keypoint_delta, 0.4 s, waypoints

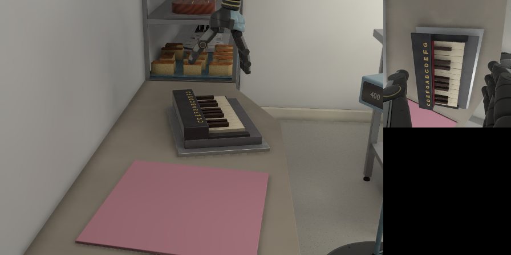R 90 409 1539, -17 99 -2, 98 17 13, 152, tips 0 -93 176, 30 91 178, 0 91 178, -30 91 178. Base. Camera 610, 0 39 92, 100 0 0

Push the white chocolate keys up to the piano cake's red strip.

R498497500503503500504497500t500501500i500500500m500500500r500499500 B500500500
